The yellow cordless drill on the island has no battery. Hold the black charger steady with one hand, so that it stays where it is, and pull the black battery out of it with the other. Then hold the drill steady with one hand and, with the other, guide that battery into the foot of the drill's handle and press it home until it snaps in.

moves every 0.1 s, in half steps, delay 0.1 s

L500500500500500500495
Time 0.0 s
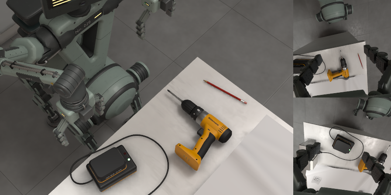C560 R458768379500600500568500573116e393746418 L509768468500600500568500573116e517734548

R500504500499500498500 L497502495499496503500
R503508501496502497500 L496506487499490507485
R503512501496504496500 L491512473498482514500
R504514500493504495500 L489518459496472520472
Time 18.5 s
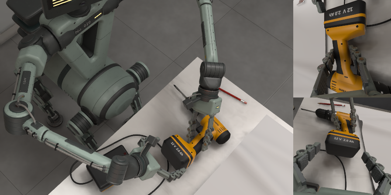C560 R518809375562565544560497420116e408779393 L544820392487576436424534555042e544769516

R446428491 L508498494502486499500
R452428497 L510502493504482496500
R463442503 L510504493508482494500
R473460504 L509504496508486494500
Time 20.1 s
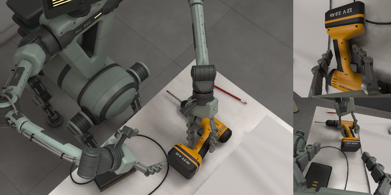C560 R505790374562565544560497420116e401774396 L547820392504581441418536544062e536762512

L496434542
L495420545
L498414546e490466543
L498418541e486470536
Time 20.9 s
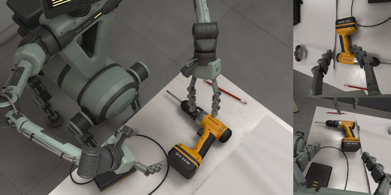C560 R505790374562565544560497420116e401774396 L546790408504581441418536544062e534750528

L500500500
hold
hold
hold
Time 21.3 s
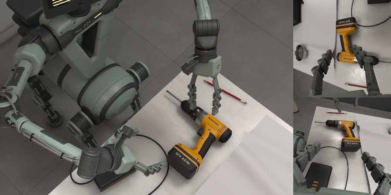C560 R505790374562565544560497420116e401774396 L546789408504581441418536544062e534750529

hold
hold
hold
hold
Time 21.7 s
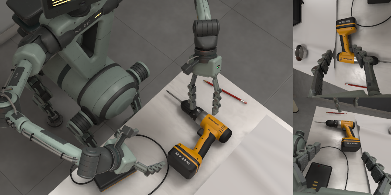C560 R505790374562565544560497420116e401774396 L546789408504581441418536544062e534750529

hold
hold
hold
hold
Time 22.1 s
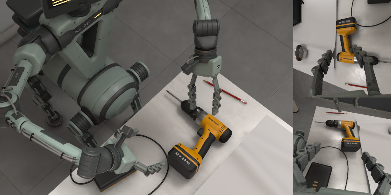C560 R505790374562565544560497420116e401774396 L546789408504581441418536544062e534750529

done
